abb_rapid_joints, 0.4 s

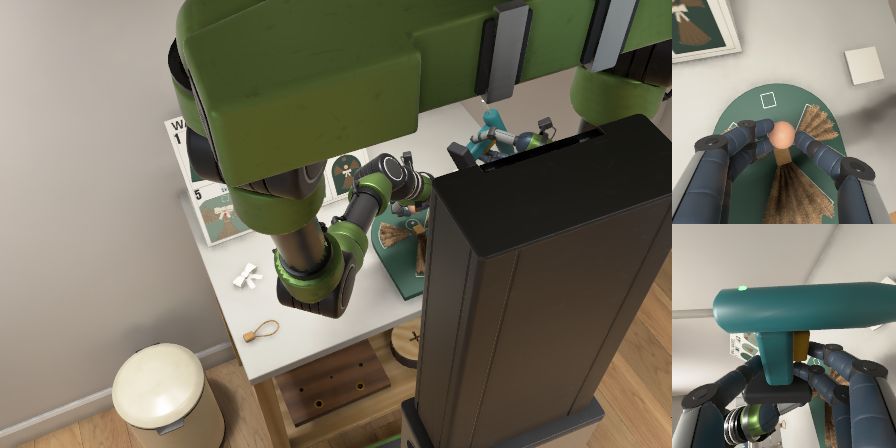R joints 48 -3 70 103 -103 54, 462 -299 196, 73 57 -36, -11 -43 -90, 34, tips 0 -29 145, 12 31 146, -12 15 147. L joints -39 7 70 46 -47 81, 457 -145 80, 36 -19 -91, -29 -95 8, 20, tips 0 19 145, 12 -19 146, -12 -18 146. Torso joints 839. Base. Camera -429 303 1234, 61 -18 -77, -35 -94 -5
T_ROB_R: MoveAbsJ [48.4,-3.4,70.2,103.4,-103.1,53.8], vmax, fine, tool0;
T_ROB_R: g_MoveTo 34.4;
T_ROB_R: Set_thumb [0.0,-28.7,145.5];
T_ROB_R: Set_index [11.5,30.8,146.5];
T_ROB_R: Set_middle [-11.5,14.8,146.8];
T_ROB_L: MoveAbsJ [-39.0,6.6,70.5,46.5,-47.1,80.7], vmax, fine, tool0;
T_ROB_L: g_MoveTo 19.9;
T_ROB_L: Set_thumb [0.0,18.6,144.9];
T_ROB_L: Set_index [11.5,-19.0,146.1];
T_ROB_L: Set_middle [-11.5,-17.8,146.2];
Set_torso [838.5];
Set_base [0.0,0.0,0.0];

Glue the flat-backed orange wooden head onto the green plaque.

T_ROB_R: MoveAbsJ [48.5,-3.4,70.3,103.4,-103.1,53.8], vmax, fine, tool0;
T_ROB_R: g_MoveTo 18.8;
T_ROB_R: Set_thumb [0.0,-19.1,143.4];
T_ROB_R: Set_index [11.5,21.4,144.5];
T_ROB_R: Set_middle [-11.5,2.9,141.9];
T_ROB_L: MoveAbsJ [-39.0,10.8,62.9,44.7,-48.7,82.4], vmax, fine, tool0;
T_ROB_L: g_MoveTo 4.9;
T_ROB_L: Set_thumb [0.0,11.6,142.9];
T_ROB_L: Set_index [11.5,-11.4,143.5];
T_ROB_L: Set_middle [-11.5,-12.3,144.1];
Set_base [0.0,0.1,0.0];
